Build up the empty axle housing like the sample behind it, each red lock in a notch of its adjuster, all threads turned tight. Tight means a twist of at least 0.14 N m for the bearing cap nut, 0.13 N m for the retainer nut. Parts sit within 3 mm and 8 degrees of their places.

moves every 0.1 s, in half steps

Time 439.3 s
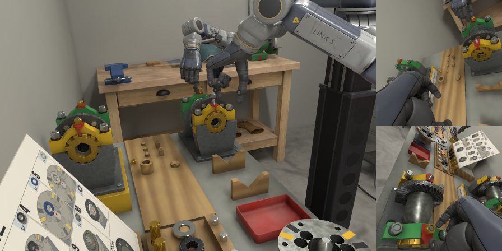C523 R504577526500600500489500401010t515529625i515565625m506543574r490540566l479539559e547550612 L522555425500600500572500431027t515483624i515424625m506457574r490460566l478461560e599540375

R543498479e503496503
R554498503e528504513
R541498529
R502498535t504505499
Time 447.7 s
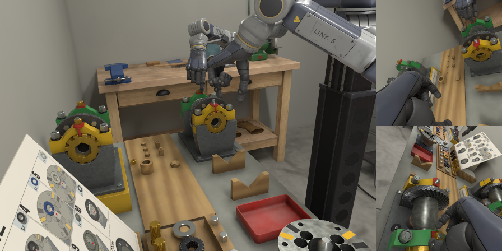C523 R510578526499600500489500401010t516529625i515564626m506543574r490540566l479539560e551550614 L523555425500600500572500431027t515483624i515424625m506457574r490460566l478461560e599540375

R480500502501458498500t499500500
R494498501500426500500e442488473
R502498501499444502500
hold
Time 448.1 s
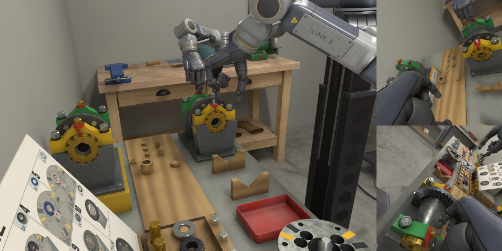C523 R507578526500600500527500404009t515529625i515564626m506543574r490540566l479539560e542548610 L522555425500600500572500431027t515483624i515424625m506457574r490460566l478461560e599540375

R504498501500498500500
hold
R502500501500500500500t500505500i500495500
R502500501500496500500t500506500i501494500
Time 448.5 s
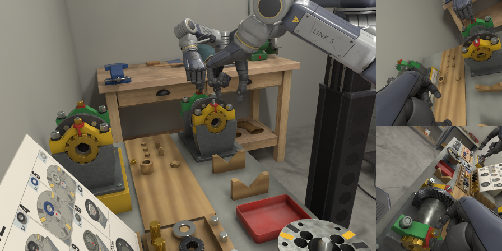C523 R508578526500600500527500404008t515530625i515563626m506543574r490540566l479539560e542548609 L522555425500600500572500431027t515483624i515424625m506457574r490460566l478461560e599540375

R502500501500494500500t500506500i501494500
Rt500506498i501493498
Rt502518494i503481493m500500497r500501498l500501498
Rt503529487i505471486r500500497l501500497
Rt503532485i506468483m500500497r500500497l501501497
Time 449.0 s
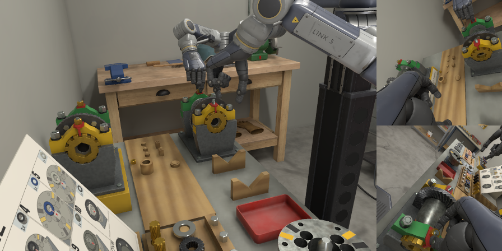C523 R508578526500600500530500404003t515534625i516560626m506543573r490540564l478539558e541548609 L522555425500600500572500431027t515483624i515424625m506457574r490460566l478461560e599540375

Rt504532485i506467483m500500497r500500497l501501497
R503498500500502500500m500500497r500500497
R503498500500510500500i506468484m500500497r500500497l500500498
R502500501500518500500m500500497r500500497l500500498
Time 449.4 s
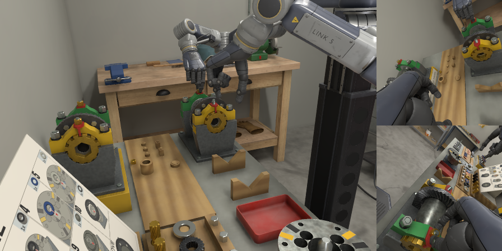C523 R508578526500600500528500404002t515534624i516559626m507544569r490540561l479540555e542549609 L522555425500600500572500431027t515483624i515424625m506457574r490460566l478461560e599540375

R502500501500522500500
R502498501500524500500m500500497r500501498l500501498
R502498501500524500500
R502500501500524500500m500500497r500501498
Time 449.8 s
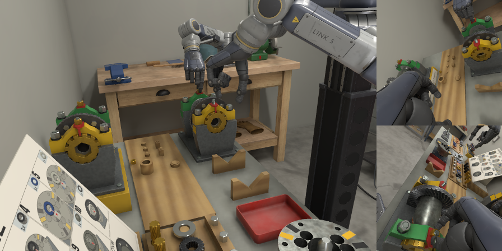C523 R508578526500600500509500400002t513535624i516560626m507544565r490541557l479541552e546550611 L522555425500600500572500431027t515483624i515424625m506457574r490460566l478461560e599540375

R502500501502520501500
R502498501500514503500t508532485m500501498r499501499l500501499e511492509
R500498500499512502500
R500500500500512500500
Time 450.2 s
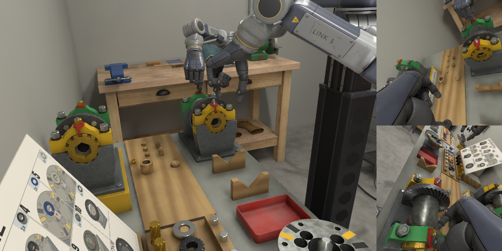C523 R508578526500600500497500400002t512534624i516559626m507545563r490542556l478542551e548549613 L522555425500600500572500431027t515483624i515424625m506457574r490460566l478461560e599540375

R500498500500510500500
R502498501500510500500t510532485r500501500
R500500500500510500500
R500500500500512500500
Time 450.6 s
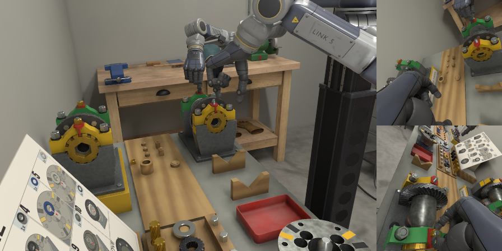C523 R508578526500600500490500400003t512534624i516559626m507545563r490542556l478542551e550549613 L522555425500600500572500431027t515483624i515424625m506457574r490460566l478461560e599540375

R502498501500512500500
R502498501500510500500
R502500501500510500500
R502500501502512501500t511533485
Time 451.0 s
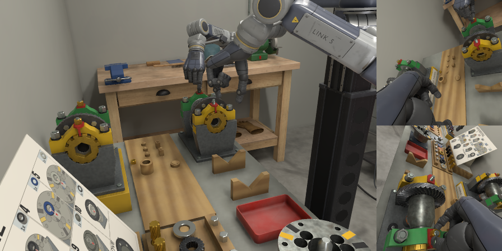C523 R508578526500600500482500402003t513534624i516559626m507545563r490543556l478542551e551549614 L522555425500600500572500431027t515483624i515424625m506457574r490460566l478461560e599540375

R502498501502512501500
R502498501500510500500
R502500501500510500500
R502500501500512500500
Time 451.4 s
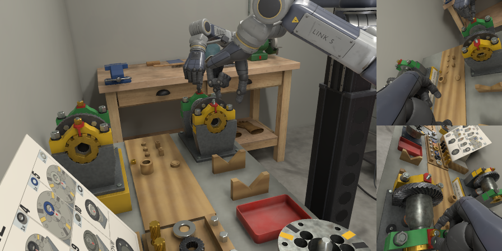C523 R508578526500600500475500403003t513534624i517559626m507545563r490543556l478542551e552549614 L522555425500600500572500431027t515483624i515424625m506457574r490460566l478461560e599540375

R502498501500512500500
R502498501500510500500
Rt513533484
R502500501499504502500
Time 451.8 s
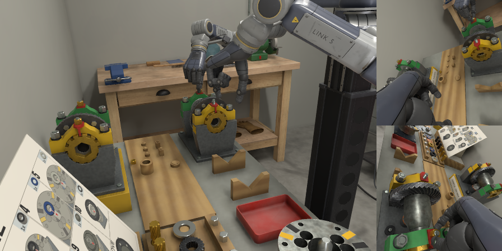C523 R508578526500600500468500405003t512534624i517559626m507545563r490543556l478542551e553549615 L522555425500600500572500431027t515483624i515424625m506457574r490460566l478461560e599540375

hold
R502498501
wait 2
Rt507518494i502484494
Rt500501500i500500501
Rt500499500i500501500
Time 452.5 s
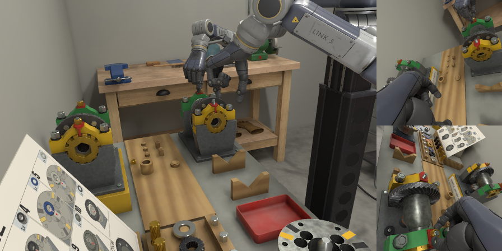C523 R508578526500600500467499406003t512534624i517560626m507545563r490543556l478542551e553550615 L522555425500600500572500431027t515483624i515424625m506457574r490460566l478461560e599540375

Rt500498500i499502500
R502500501t501497500i500503499
Rt501495499i499505499m500500502r500499502l500499501
Rt502496500m500497504r500499504l501498505
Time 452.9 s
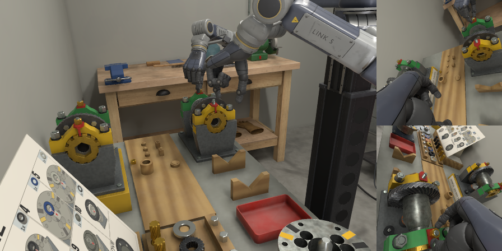C523 R508578526500600500466500406010t513529624i516564626m507545563r490542557l478542551e553550615 L522555425500600500572500431027t515483624i515424625m506457574r490460566l478461560e599540375

Rt502498500i499501500m500498508l500499503
Rt502500500m500499507r500499506l501498503
Rr500499505l501498503
Rm499501504r500499505
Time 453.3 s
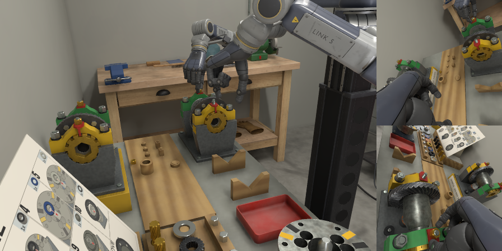C523 R508578526500600500466500406011t515528624i515566626m507542571r490541562l478539555e553550615 L522555425500600500572500431027t515483624i515424625m506457574r490460566l478461560e599540375

Rm500500502r500500502
Rm500501502r500500501l500500501
R502488501t500497500i499503500l500500501
R503468500e484474500
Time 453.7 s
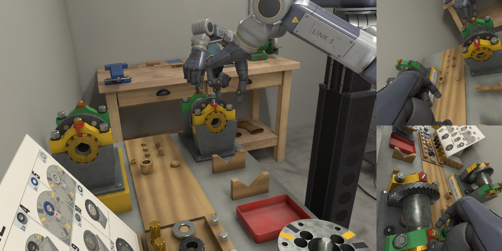C523 R508577527500600500466500406013t515527624i515566626m507543574r490540566l479538558e553549615 L522555425500600500572500431027t515483624i515424625m506457574r490460566l478461560e599540375

R492458491t500498500l500501501
R474458475
R453478456
R436512442e422486456
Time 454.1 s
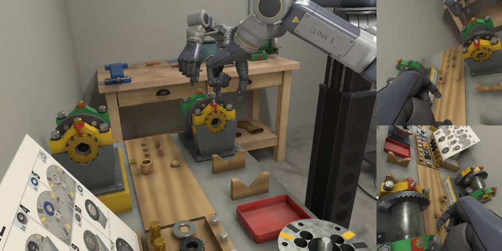C523 R502570521500600500467500406016t515525624i515568626m507544574r490540566l478539559e542543612 L522555425500600500572500431027t515483624i515424625m506457574r490460566l478461560e599540375

R430536437502494504500
R433546437504486511500
R437552438505480519500
R439556439504474524500e454518443
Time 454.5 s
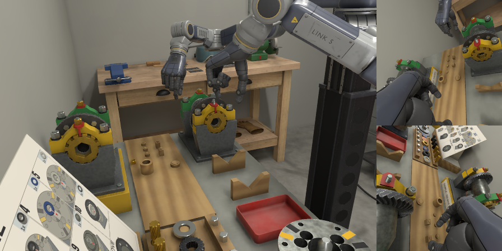C523 R486579507493600502475500403016t515525624i515568626m507544574r490540566l478539559e528544600 L522555425500600500572500431027t515483624i515424625m506457574r490460566l478461560e599540375

R438558440502472525500e459516446
R438560443502472525500
R438560443501472527500
R439562442500472526500
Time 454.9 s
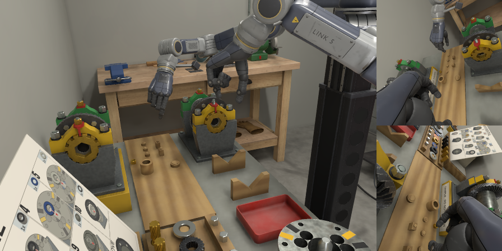C523 R473590496477597502494500400016t515525624i515568626m507544574r490540566l478539559e519549587 L522555425500600500572500431027t515483624i515424625m506457574r490460566l478461560e600540375

R439562445499476523500
R438562443498484514500
R438560446498492509500e476518423
R441558449499498504500e478512420
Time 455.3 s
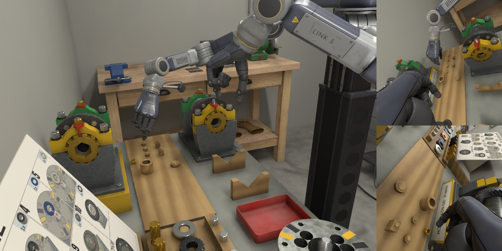C523 R457605481465594497509500400016t515525624i515568626m507544574r490540566l478539559e514554572 L522555425500600500572500431027t515483624i515424625m506457574r490460566l478461560e600540375

R450548456e484510425
R466534469
R480520483
hold
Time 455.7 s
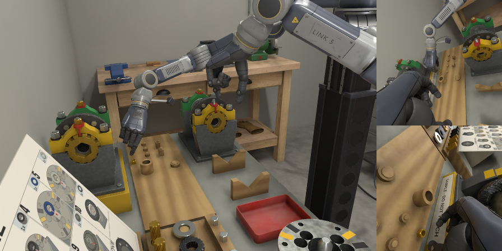C523 R448614474465593497509500400016t515525624i515568626m507544574r490540566l478539559e511556559 L522555425500600500572500431027t515483624i515424625m506457574r490460566l478461560e600540375

hold
R502498504
hold
R500506503
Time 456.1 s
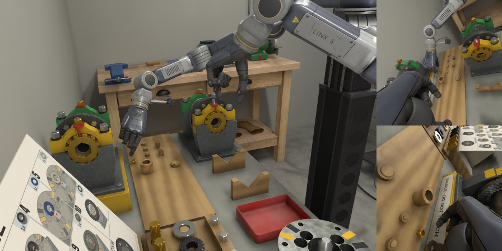C523 R448614474464593497509500400016t515525624i515568626m507544574r490540566l478539559e511556559 L522555425500600500572500431027t515483624i515424625m506457574r490460566l478461560e600540375

R502518501500504500500
R503528503
R503530503
R503528503500502500500
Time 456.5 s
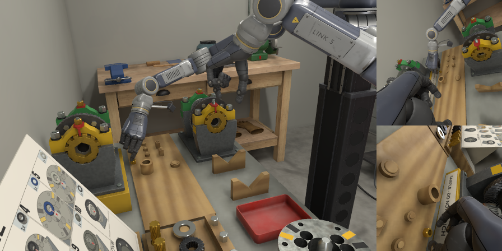C523 R448619474464593498507500400016t515525624i515568626m507544574r490540566l478539559e513559558 L522555425500600500572500431027t515483624i515424625m506457574r490460566l478461560e600540375

R502524501
R502516501
hold
R503500503
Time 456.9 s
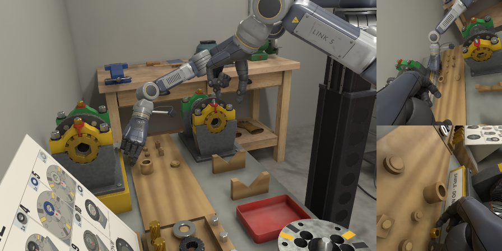C523 R448623474464593498506500400016t515525624i515568626m507544574r490540566l478539559e513561557 L522555425500600500572500431027t515483624i515424625m506457574r490460566l478461560e600540375

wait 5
R500496503
hold
hold
hold
Rt500505500i500494500
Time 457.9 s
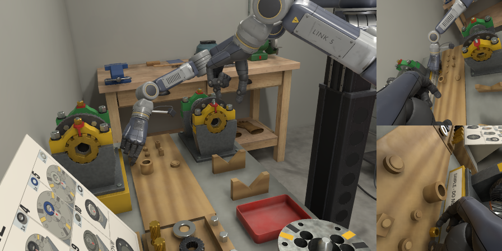C523 R448623474464593498506500400016t515525624i515568626m507544574r490540566l478539559e513560557 L522555425500600500572500431027t515483624i515424625m506457574r490460566l478461560e600540375

hold
Ri501493499
Rt500504500i501493499
Ri501494500
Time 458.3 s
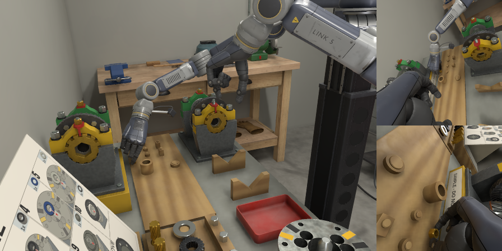C523 R448623474464593498506500400007t515530624i516561625m507544574r490540566l478539559e513560557 L522555425500600500572500431027t515483624i515424625m506457574r490460566l478461560e600540375

Rt500499500i500501500
Rt501504499i501497499m500500499
Rt501509497i501493497m500500497r500500497l501500498
Rt501511497i501490497
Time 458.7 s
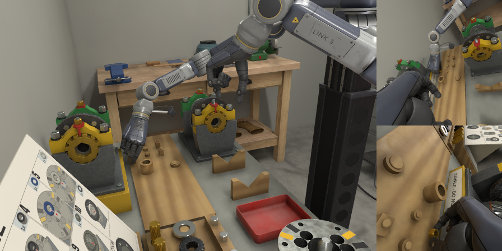C523 R448623474464593498506500400005t515531624i516560625m507544573r490540565l479539559e513560557 L522555425500600500572500431027t515483624i515424625m506457574r490460566l478461560e600540375

Rm500500497r500500497l501501497
Ri502490497m500500497r500500497
Rt501510497m500500497l500500498
Rm500500497r500500497l500500498
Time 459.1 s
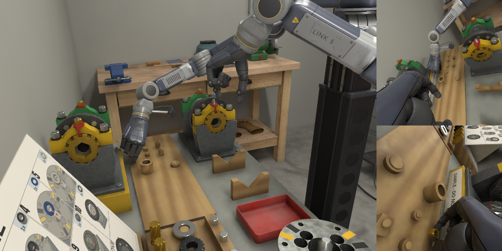C523 R448623474464593498506500400005t515532624i516559625m507544569r490540561l479540555e513560557 L522555425500600500572500431027t515483624i515424625m506457574r490460566l478461560e600540375

Rm500500497l500500498
Rm500500497r500501497l500501498
R504488501
R507468504499502502500m500500497r500501498l500501498
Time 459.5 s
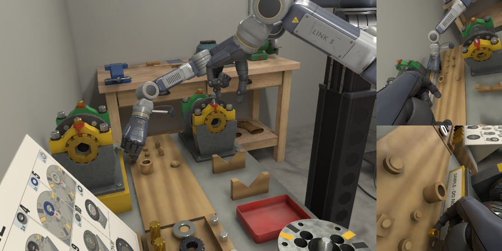C523 R448622474464593498506500400005t515532624i516559625m507544566r490541558l478541553e513560557 L522555425500600500572500431027t515483624i515424625m506457574r490460566l478461560e600540375

R519448505499506502500e493476530
R541436510500512500500
R560428516500514500500m500501499r499501499l500501499
R571428517500516500500
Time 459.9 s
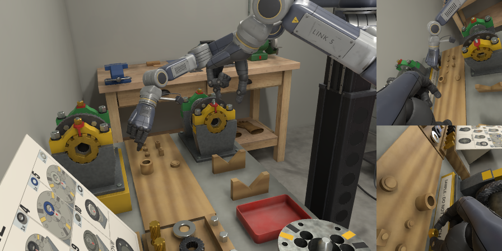C523 R456609476463593500499500400005t515532624i516559625m507544563r490542557l478542551e513555568 L522555425500600500572500431027t515483624i515424625m506457574r490460566l478461560e600540375

R574430517501518498500
R577430517501518498500e502470541
R578432518498518499500e503472534
R578434518498518499500
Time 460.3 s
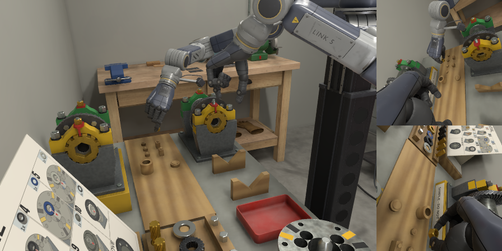C523 R470596479463593505487500401005t515532624i516559625m507545563r490542556l478542551e514549578 L522555425500600500572500431027t515483624i515424625m506457574r490460566l478461560e600540375

R581434518501518498500
R583436519501518498500
R583440519501518498500e495478503
R584442518500518497500e490472497
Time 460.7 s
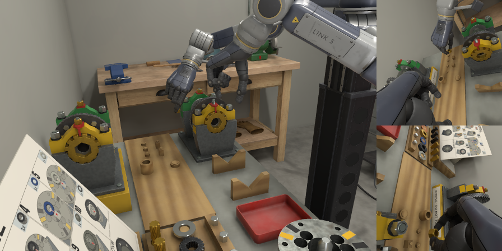C523 R487582483464593509474500403005t515532624i516559625m507545563r490542556l478542551e514544581 L522555425500600500572500431027t515483624i515424625m506457574r490460566l478461560e600540375

R587444517500518500500e485468490
R590448520500518500500
R590462520501518498500
R588482519501516498500t502510497i501490496r500501500
